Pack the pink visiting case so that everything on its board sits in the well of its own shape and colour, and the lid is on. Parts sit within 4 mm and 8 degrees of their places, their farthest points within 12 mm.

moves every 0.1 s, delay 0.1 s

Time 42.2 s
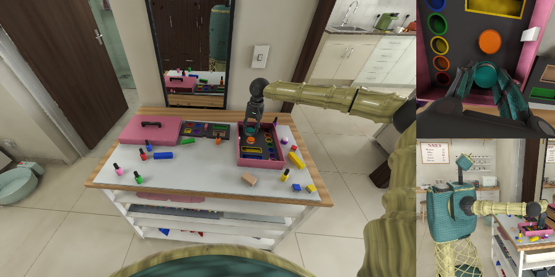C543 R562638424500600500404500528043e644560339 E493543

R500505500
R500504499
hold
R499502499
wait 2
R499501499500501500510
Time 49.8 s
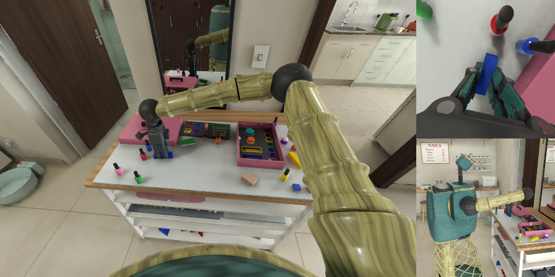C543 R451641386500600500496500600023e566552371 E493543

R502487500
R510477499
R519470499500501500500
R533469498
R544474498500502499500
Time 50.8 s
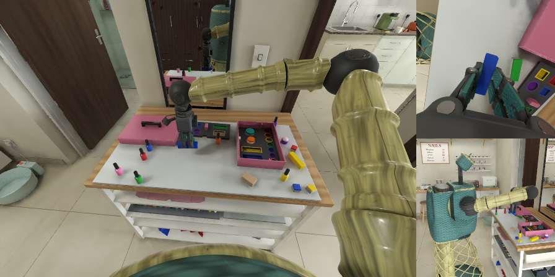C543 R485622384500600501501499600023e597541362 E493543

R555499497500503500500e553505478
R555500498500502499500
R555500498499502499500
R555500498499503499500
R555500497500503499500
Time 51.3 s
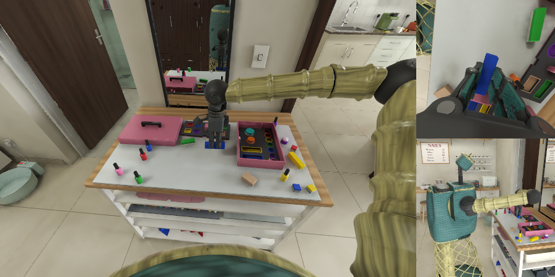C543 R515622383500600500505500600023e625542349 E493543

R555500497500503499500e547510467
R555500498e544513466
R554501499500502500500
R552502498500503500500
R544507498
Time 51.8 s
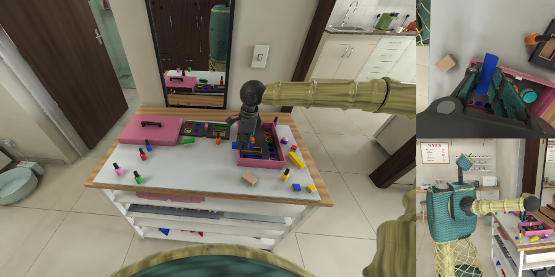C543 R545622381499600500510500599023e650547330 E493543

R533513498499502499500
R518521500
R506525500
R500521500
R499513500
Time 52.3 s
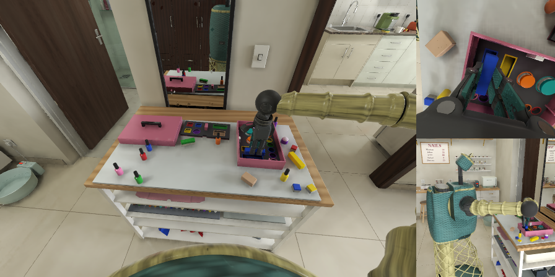C543 R557632380500600499513501599023e659553321 E493543

R499506499501500500500
hold
hold
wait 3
R499502500
R498504501
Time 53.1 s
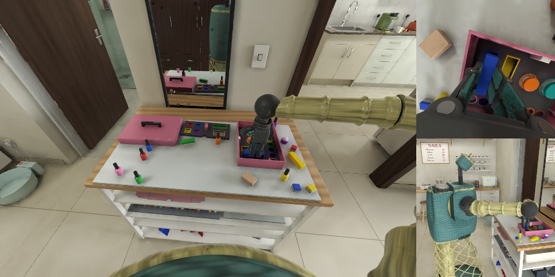C543 R557634380500600500513500599023e659554321 E493543

R498505501e500505502
R499505500
R500505499
R499504499
R499505500
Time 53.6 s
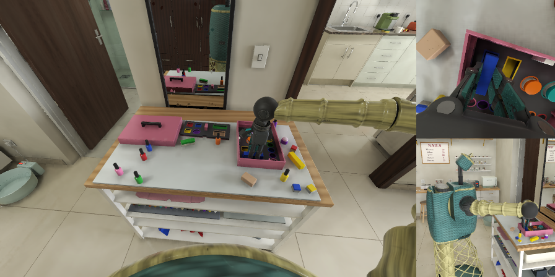C543 R557637380500600500513500599023e659556322 E493543

R500505500
R500505500
R499504500
R499503500
hold
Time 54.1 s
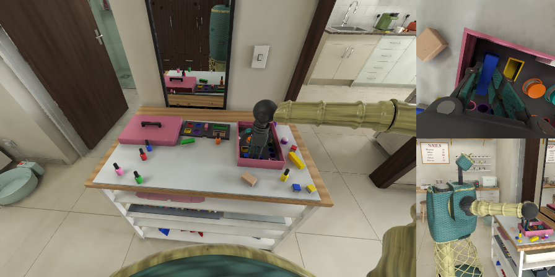C543 R557640380500600500512500599023e659557323 E493543

hold
R500500500500500500510
R500500500500500500507
hold
R499499499
hold
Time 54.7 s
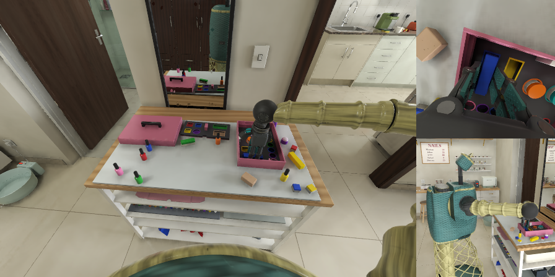C543 R557640380500600500512500599030e659557323 E493543

hold
hold
hold
R500494500
R500487500
R501478500500501500500
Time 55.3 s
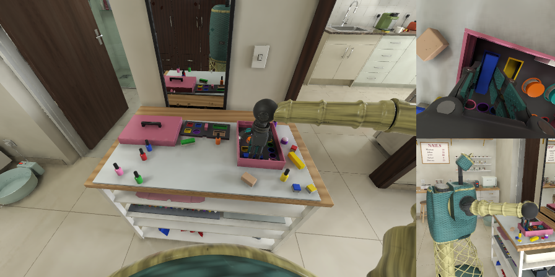C543 R557638380500600500512500599030e659556322 E493543

R504472499500503500500
R511476499500508500500
R518485499500513500518
R524492499500517499500
R526495499500519499500
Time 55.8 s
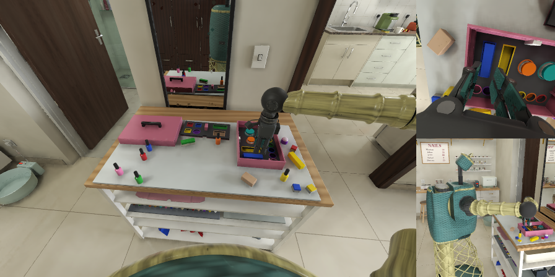C543 R562628380500600500524500597031e662553317 E493543

R526496499500519500500e515508479
R527498498500519500500e514509479
R527500498500519499500e513508480
R526500499500519499500e512508481
R526499499500519500500
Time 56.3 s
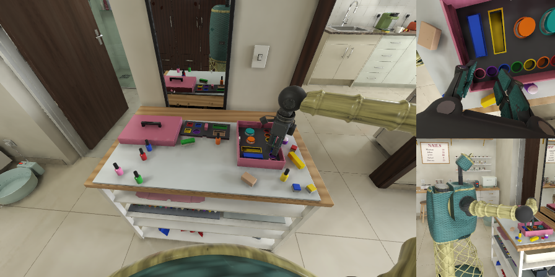C543 R578626379500600500559500581048e670557305 E493543

R526499498500519500500
R526500498500519500500
R526500499500519499500
R526500499499519499500
R526501498500519500500
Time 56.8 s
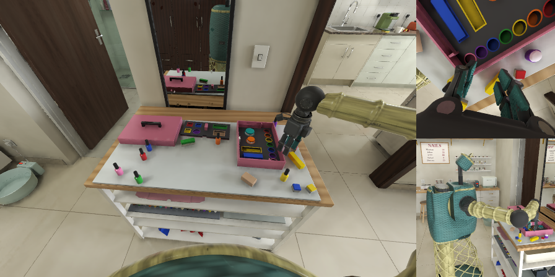C543 R591626378500600500582500557048e676561294 E493543

R525504498500518500500
R523506499500516499500
R517512500500513499500
R511516499500509500500
R505516499500504500500
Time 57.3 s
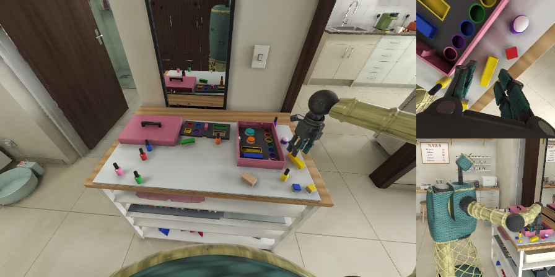C543 R604630377500600500596500527048e680565285 E493543

R501512500
R499506500
hold
hold
hold
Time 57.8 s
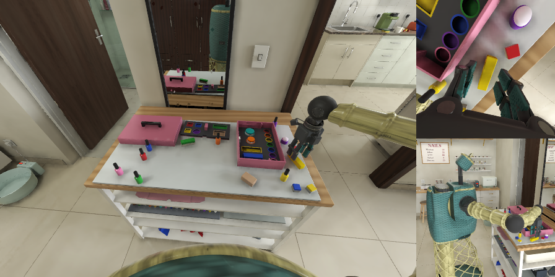C543 R605635377500600500597500525048e680567285 E493543

hold
hold
hold
R498499500
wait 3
R502503498
R505507497
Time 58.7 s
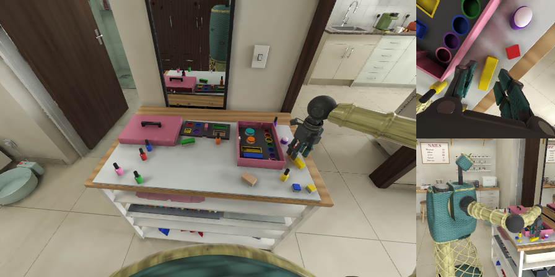C543 R605635377500600500597500526048e680566285 E493543

R505511497
R502513498
R500511499
R500506500
R500502500
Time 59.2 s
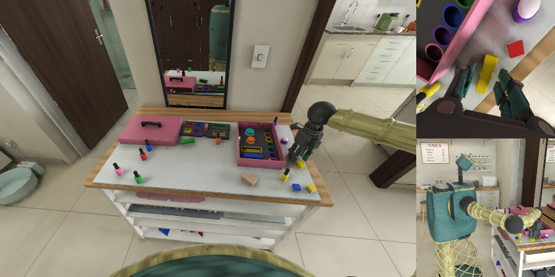C543 R607640376500600500597500526048e681568283 E493543

hold
R499500500500501500469
hold
hold
hold
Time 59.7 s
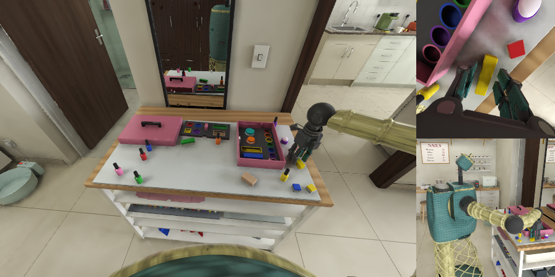C543 R607641376500600500597500525037e681568283 E493543

hold
hold
R499499500500499500492
hold
hold
R500494499
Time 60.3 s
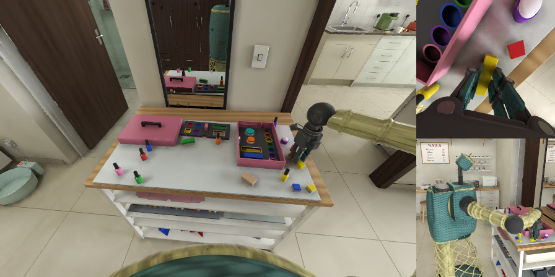C543 R607641377500600500597500526023e681568284 E493543

R500488499
R499477500
R498469501
R494468501500497499500
R489472503500492499500
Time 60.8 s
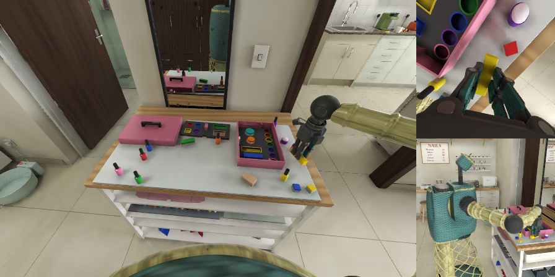C543 R607634377500600500597500526023e681567283 E493543

R482480506500487500500
R476487508499485500500e492491521
R474492508500483500500
R473495508500482500500
R474497507500482500500
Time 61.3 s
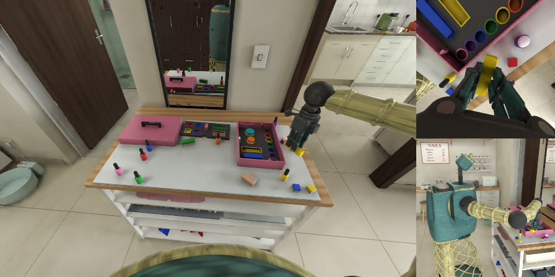C543 R597623380500600500588500548023e677562291 E493543

R474498507500482500500
R474499508500483501500
R474500508500483501500
R474500508500482500500
R474500508500482500500
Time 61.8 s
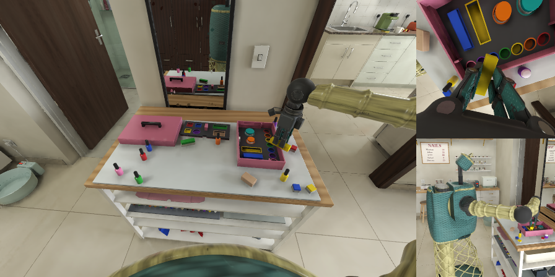C543 R583622384500600500567500574023e671557304 E493543

R474501508500483501500
R474503508500483501500
R474504508501482500500
R475506507501482500500
R475510507500483500500
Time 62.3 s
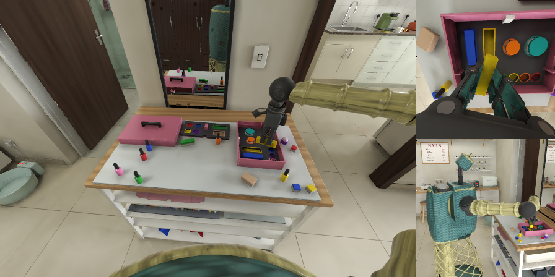C543 R569623389500600500539500592023e663552316 E493543

R477513507500484500500e485503520
R482517506500487500500
R487520504500491501500
R492516502
R496511500500498500500
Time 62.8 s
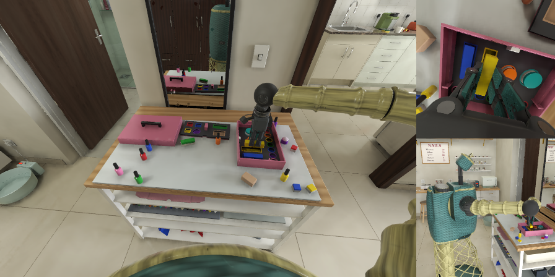C543 R558631393500600500514500599023e655553326 E493543

R499505499
hold
hold
hold
R499501500
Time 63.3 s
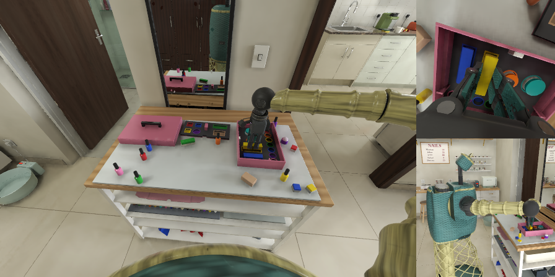C543 R558634393500600500512500599023e655554327 E493543

R500503501
R500505501
R500505500
R499505499
R499505499
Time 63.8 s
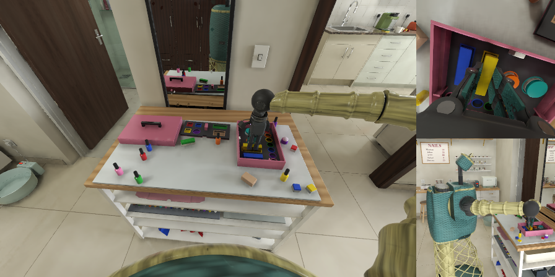C543 R558636393500600500512500599023e654555327 E493543

R499505500
R500505500
R500505500
R499505500
R499503500
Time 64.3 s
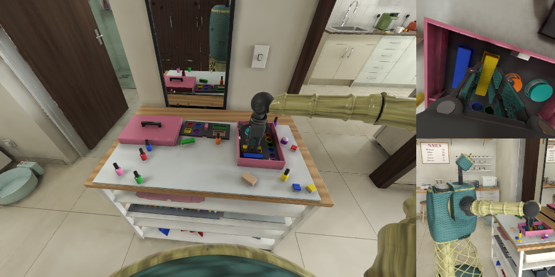C543 R558639393500600500512500599023e654556328 E493543

hold
hold
R500500500500500500510
R500499500500500500507
hold
hold
